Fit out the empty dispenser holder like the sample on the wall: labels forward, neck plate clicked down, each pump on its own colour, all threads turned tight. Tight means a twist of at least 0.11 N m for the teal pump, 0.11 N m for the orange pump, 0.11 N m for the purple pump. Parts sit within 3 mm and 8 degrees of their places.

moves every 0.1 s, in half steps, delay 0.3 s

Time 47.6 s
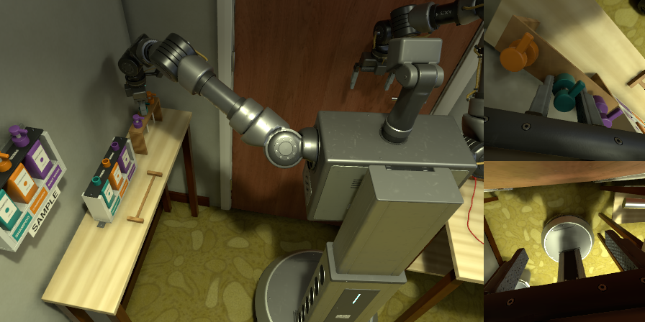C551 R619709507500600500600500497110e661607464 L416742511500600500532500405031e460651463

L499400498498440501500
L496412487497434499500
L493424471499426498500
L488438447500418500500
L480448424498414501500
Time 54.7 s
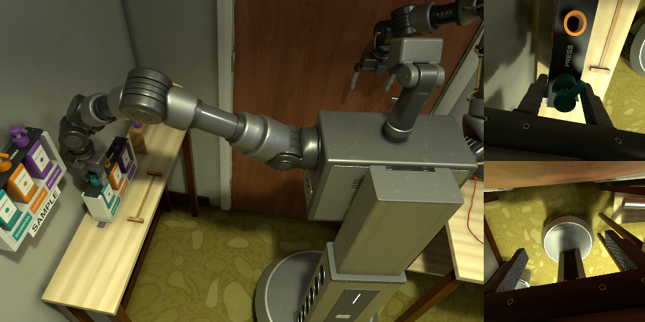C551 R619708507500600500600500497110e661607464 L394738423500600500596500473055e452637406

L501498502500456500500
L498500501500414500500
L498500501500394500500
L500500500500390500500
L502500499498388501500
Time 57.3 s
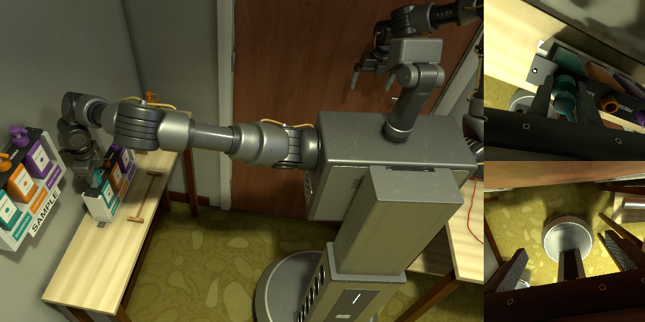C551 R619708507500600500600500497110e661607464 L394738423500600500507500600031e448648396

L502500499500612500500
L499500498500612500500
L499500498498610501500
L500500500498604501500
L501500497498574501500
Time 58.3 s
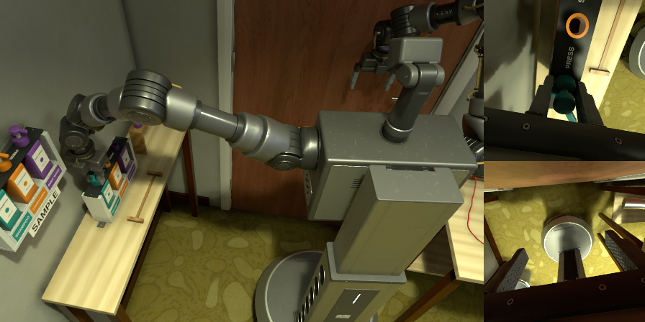C551 R619709507500600500600500497110e661607464 L394738424500600500597500475031e452637406

hold
L502500499500492500500
L500500500500454500500e500504494
L500500500500414500500
L500498500500394500500
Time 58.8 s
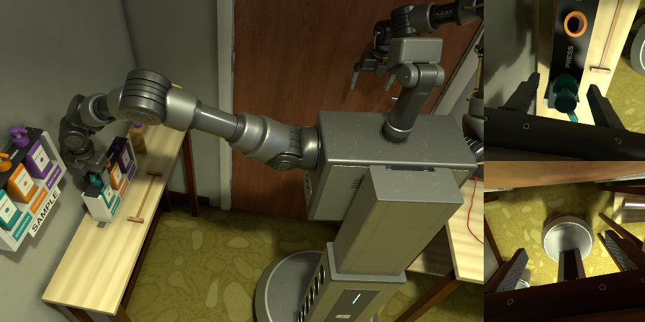C551 R619708507500600500600500497110e661607464 L394738423500600500596500473068e452637406

L500498500500390500500
L500500500500392500500
L503500501500398500482
L500500500500426500500
L500498500500462500460
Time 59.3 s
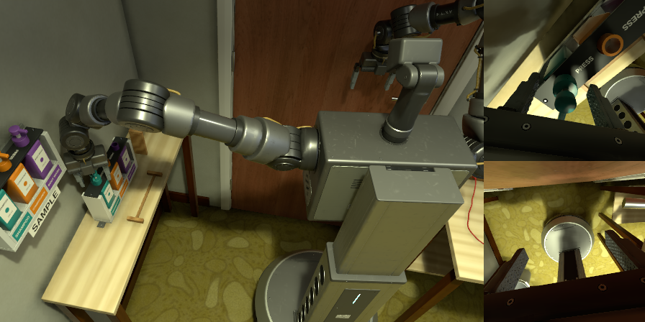C551 R619708507500600500600500497110e661607464 L394738423500600500590500544068e451641401

L500500500500486500460
L502500499499496498460
L502500499499500498464
hold
hold
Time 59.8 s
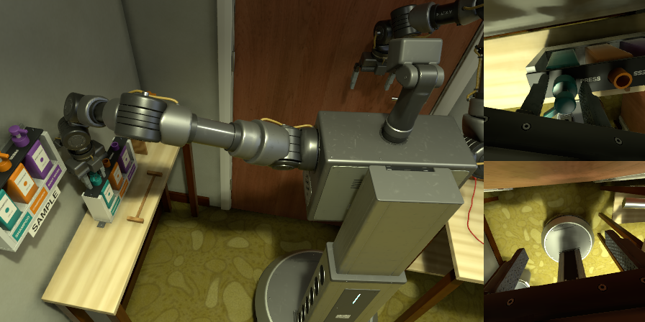C551 R619708507500600500600500497110e661607464 L394738423500600500553500585036e449644398

L502500499500508500500
L500500500500546500500
L500500500500586500500e509476522
L500500500500604500500
L500500500500608500500
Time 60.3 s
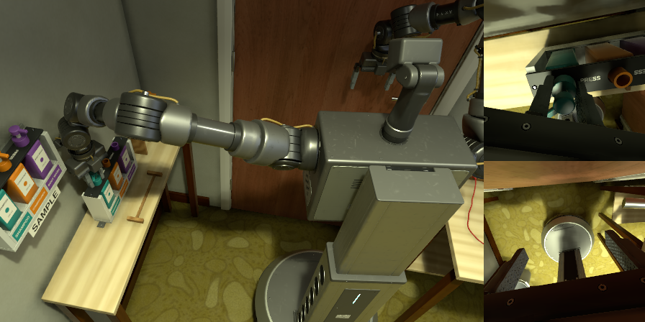C551 R619708507500600500600500497110e661607464 L394738423500600500558500581031e449644398

L500500500500612500500
L501500497500604500500
L501500497501574502500
L499500498499538503537
L499500498498514501500
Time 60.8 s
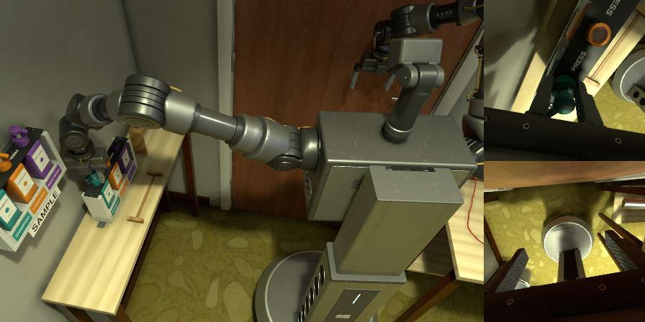C551 R619708507500600500600500497110e661607464 L394738424501600500600499499031e451639404

hold
hold
hold
hold
L501500502500492500500
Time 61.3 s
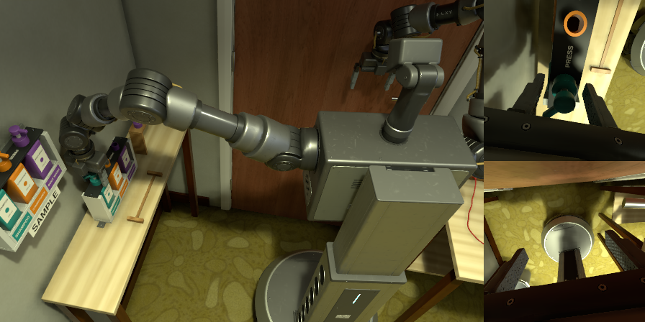C551 R619708507500600500600500497110e661607464 L394738423500600500596500473062e452637406

L501500502500456500500
L500500500500416500500
L500498500500394500500
L499498498500390500500e493516477
L500500500500390500500
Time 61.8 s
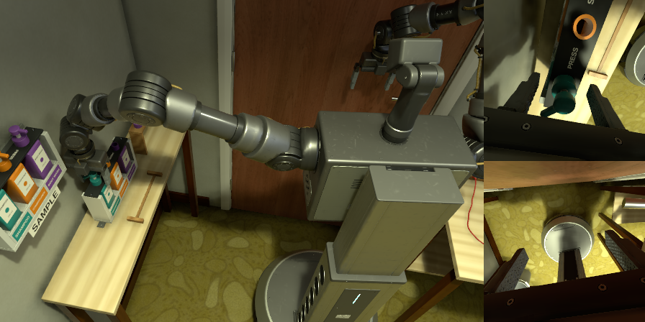C551 R619708507500600500600500497110e661607464 L394738424500600500600500494068e452638406

L503500501500390500500
L500500500500390500500
L500498500500388500500
L502500499500388500500
L500500500500396500482
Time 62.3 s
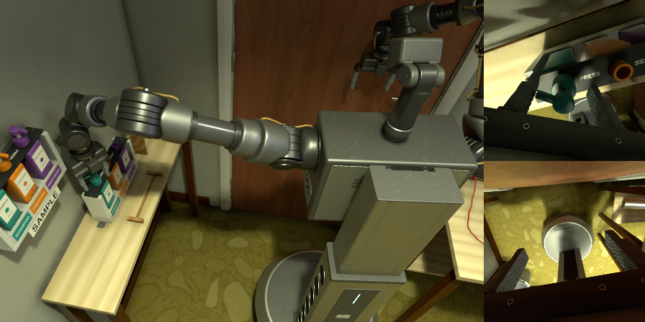C551 R619709507500600500600500497110e661607464 L394738424500600500558500581068e450643399

L500500500500428500500
L500500500499462498460
L500498500500486500460
L502498499500496500460
L502500499500500500469
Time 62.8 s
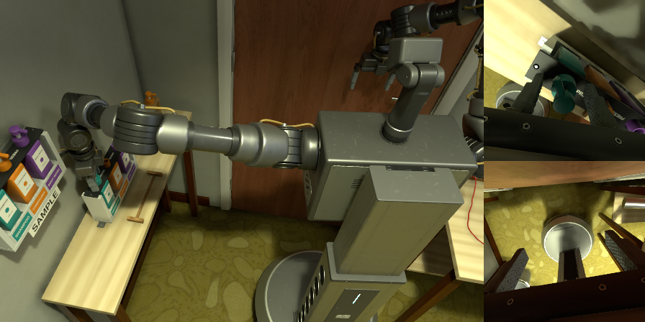C551 R619708507500600500600500497110e661607464 L394738423500600500479500598051e447650394

L500500500500508500500
L500500500500546500500e506482511
L500500500500586500500
L500500500500606500500
L500500500500602500500
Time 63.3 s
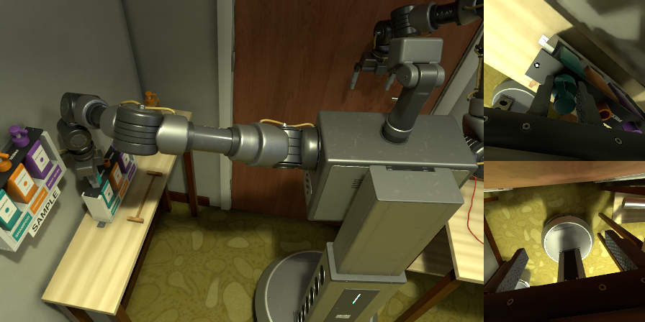C551 R619708507500600500600500497110e661607464 L394738424500600500480500598031e447650394

L500500500501566502500
hold
hold
L499498498500500500500
hold
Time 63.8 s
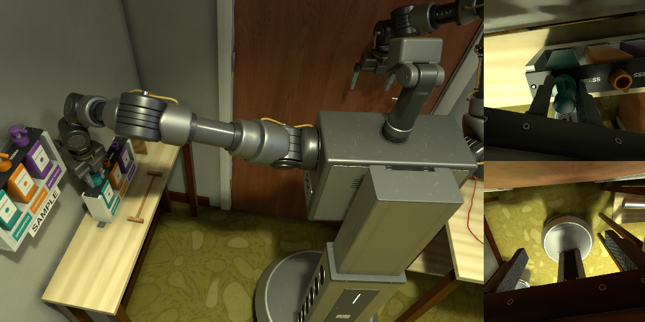C551 R619708507500600500600500497110e661607464 L394738424500600500553500585031e449644398

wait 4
L502498499
hold
hold
hold
L502500499498540501500
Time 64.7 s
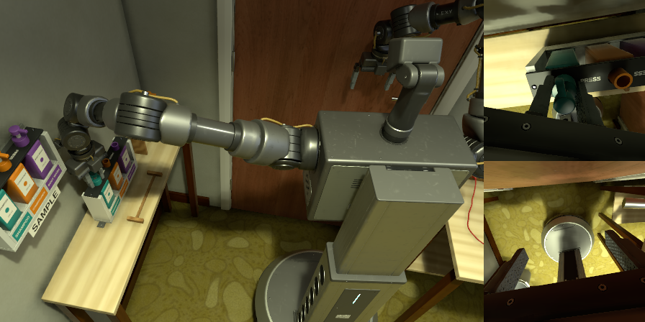C551 R619708507500600500600500497110e661607464 L394738423500600500553499585031e449644398

L502500499498580501500
L502498499500598500500
L502498499500598500500
L502500499500596500500e510476526
L502500499500592500500
L502498499500566500500
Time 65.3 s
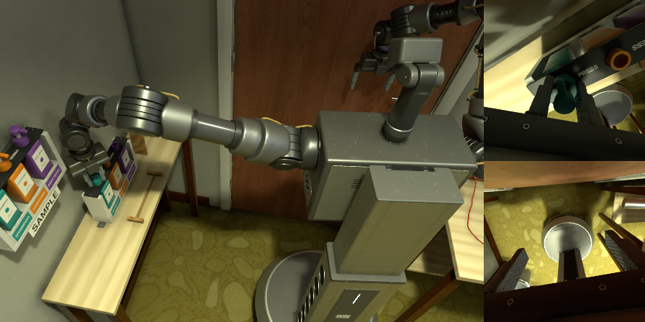C551 R619708507500600500600500497110e661607464 L395738424500600500585500552031e450641400

L502498499500536500537
L502498499500514500500
hold
hold
hold
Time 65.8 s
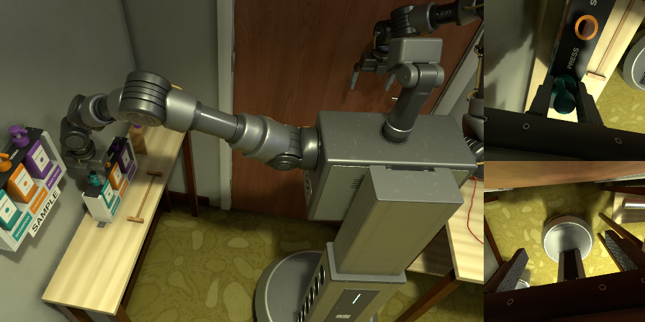C551 R619709507500600500600500497110e661607464 L395738424500600500599500488035e452637405

hold
L500500500500494500500
L499500498500464500500
L499500498500432500500
L500500500500416500500
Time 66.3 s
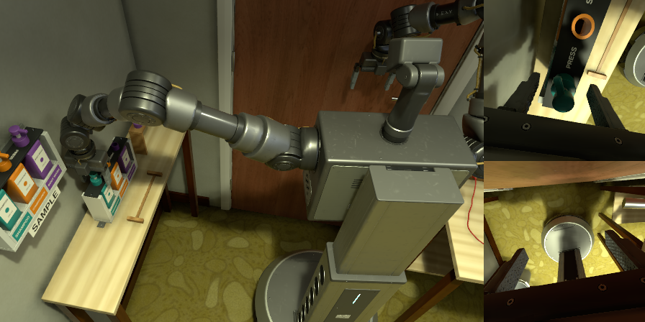C551 R619708507500600500600500497110e661607464 L395738423500600500599500486068e452637405

L500500500500414500500
L500498500500414500500
L500498500500420500482
L500500500500442500500
L500500500500468500460
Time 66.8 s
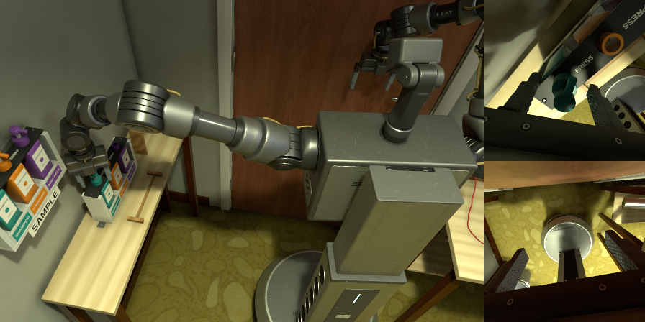C551 R619708507500600500600500497110e661607464 L395738423500600500591500542068e451640401

L500500500500488500460
L500500500500496500461
hold
L500500500500506500500
L500500500500536500500
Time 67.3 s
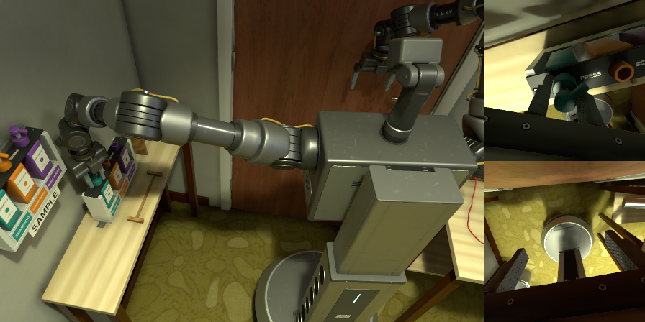C551 R619708507500600500600500497110e661607464 L395738423500600500563500577031e450644398

L500500500500568500500
L500500500500584500500e509478522
L502500499500586500500
L502500499500586500500
L502500499500582500500
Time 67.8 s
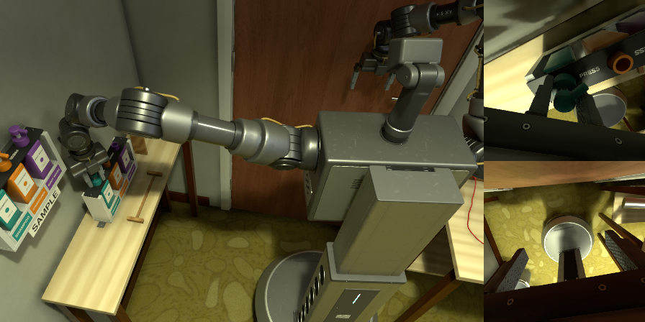C551 R619708507500600500600500497110e661607464 L395738423500600500580500560031e450642399

L502500499500558500500
L502500499499532498537
L500500500499514498500
hold
hold
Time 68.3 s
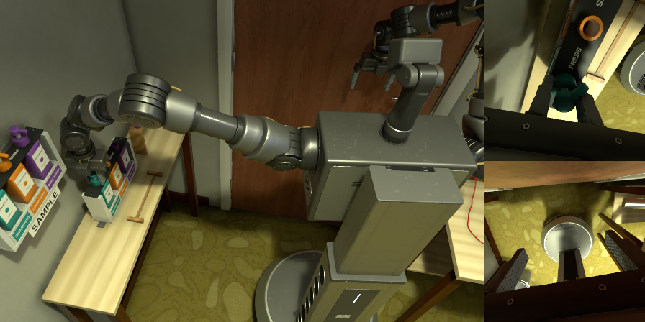C551 R619708507500600500600500497110e661607464 L395738423499600500600501493031e452638404

L502498499
hold
L500498500500492500500
L500500500500458500500
L500500500500420500500
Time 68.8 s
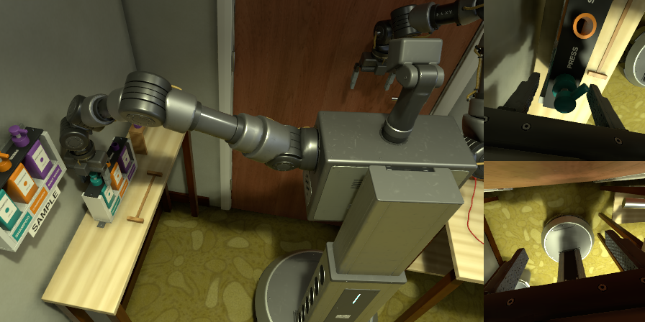C551 R619708507500600500600500497110e661607464 L395738423500600500599500486068e452638405

L500500500500402500500
L499500498500398500500
L500500500500398500500e493518483
L502500499498398501500
L502498499498398501500
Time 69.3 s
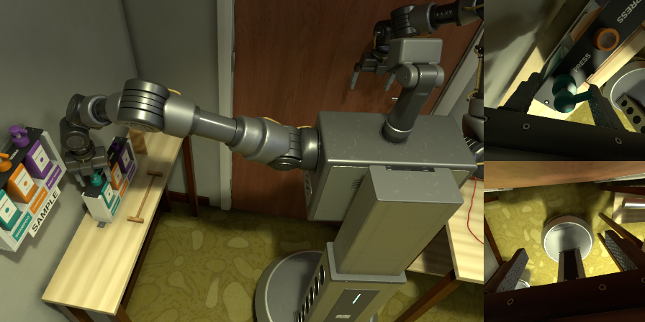C551 R619708507500600500600500497110e661607464 L395738423500600500594500534068e451640401

L501498502500398500500
L500500500502398499500
L500502500500404500500
L500500500500432500500
L502498499500464500460
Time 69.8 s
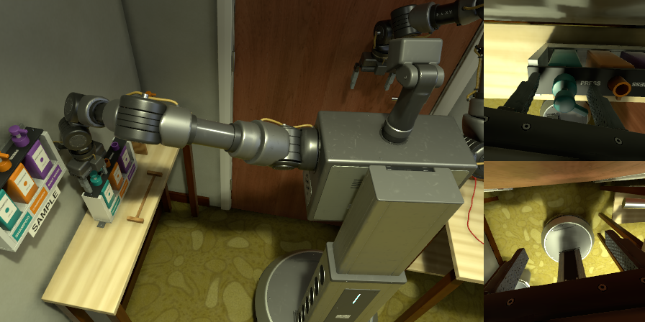C551 R619708507500600500600500497110e661607464 L395738423500600500528500596068e449646396

L500498500500486500460
L500500500500496500460
hold
L500500500500500500460
L502498499500500500462
